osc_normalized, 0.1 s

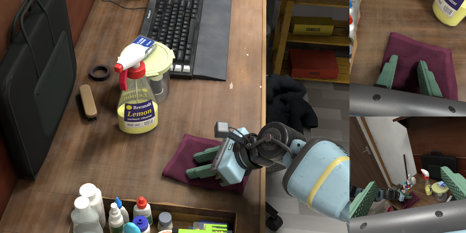R 408 -59 506, 16 99 -7, 99 -16 -2, 110. L 385 441 21, 72 28 -64, 35 -94 -1, 36. Camera -31 969 852, 47 -52 -71, -74 -67 0

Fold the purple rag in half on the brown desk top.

[0.000, 0.000, 0.000, 0.000, 0.000, 0.000, -1.00, 0.005, 0.020, 0.007, 0.000, 0.000, 0.000, 0.35]
